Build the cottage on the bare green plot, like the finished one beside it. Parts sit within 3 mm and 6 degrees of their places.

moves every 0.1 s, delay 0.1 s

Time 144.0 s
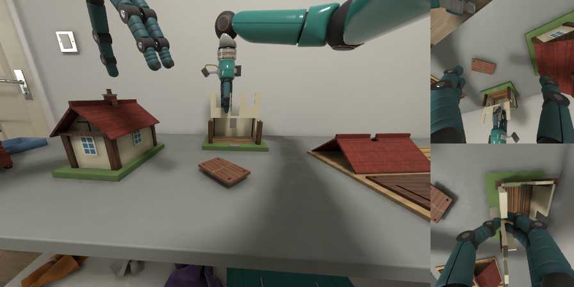C517 R508508381501600506505494600000t500492645i512508646m488508647e572461343 L465485316514597521417500556126t500575645i512426647m488426647e416428241 E454518

hold
R501500500
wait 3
R501503500
R502506500499500500500
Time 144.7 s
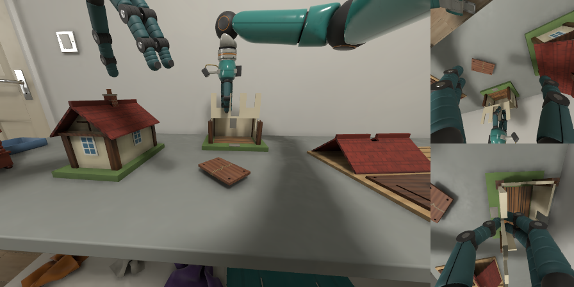C517 R508508381501600506505494600000t500492645i512508646m488508647e573461343 L465485316514597521417500556126t500575645i512426647m488426647e415428241 E454518

R501507500
R500507501
R500507500
R500506500
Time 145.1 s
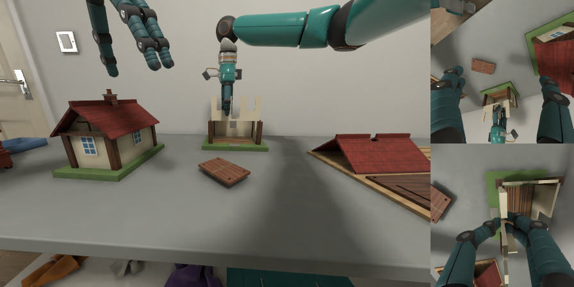C517 R509511381501600505505495600000t500492645i512508646m488508647e573462343 L465485316514597521417500556126t500575645i512426647m488426647e415428241 E454518

R500503500
hold
R500500500
hold
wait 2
